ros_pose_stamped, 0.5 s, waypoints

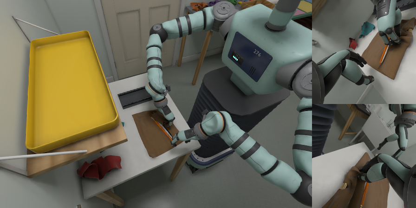R 445 9 24, -1 0 -100, -19 98 0, 0, tips 12 33 104, 18 43 105, 3 41 104. L 449 139 62, 5 -1 -100, -97 25 -5, 40, tips 13 -14 104, 18 -66 105, 4 -66 105. Base. Camera 676 337 709, -26 -53 -80, -91 40 3
right_pose: {position: {x: 0.4449, y: 0.0087, z: 0.0245}, orientation: {x: 0.097, y: -0.995, z: 0.000, w: 0.003}}
right_gripper: {position: 0.0000}
right_thumb: {thumb_x: 0.0123, thumb_y: 0.0332, thumb_z: 0.1043}
right_index: {index_x: 0.0177, index_y: 0.0429, index_z: 0.1053}
right_middle: {middle_x: 0.0029, middle_y: 0.0411, middle_z: 0.1044}
left_pose: {position: {x: 0.4492, y: 0.1388, z: 0.0621}, orientation: {x: -0.610, y: 0.792, z: -0.019, w: 0.015}}
left_gripper: {position: 0.0395}
left_thumb: {thumb_x: 0.0129, thumb_y: -0.0136, thumb_z: 0.1041}
left_index: {index_x: 0.0177, index_y: -0.0656, index_z: 0.1051}
left_middle: {middle_x: 0.0035, middle_y: -0.0660, middle_z: 0.1048}
base: {forward: 0.0000, left: 0.0000, turn_left: 0.000}

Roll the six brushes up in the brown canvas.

right_pose: {position: {x: 0.4416, y: 0.0086, z: 0.0379}, orientation: {x: 0.097, y: -0.995, z: -0.001, w: 0.003}}
right_thumb: {thumb_x: 0.0144, thumb_y: 0.0479, thumb_z: 0.0987}
right_index: {index_x: 0.0170, index_y: 0.0332, index_z: 0.1014}
right_middle: {middle_x: 0.0034, middle_y: 0.0381, middle_z: 0.1026}
left_pose: {position: {x: 0.4491, y: 0.1388, z: 0.0622}, orientation: {x: -0.610, y: 0.792, z: -0.019, w: 0.015}}
left_gripper: {position: 0.0398}
left_thumb: {thumb_x: 0.0130, thumb_y: -0.0134, thumb_z: 0.1041}
left_index: {index_x: 0.0177, index_y: -0.0657, index_z: 0.1051}
left_middle: {middle_x: 0.0036, middle_y: -0.0661, middle_z: 0.1047}
base: {forward: -0.0001, left: 0.0000, turn_left: 0.000}
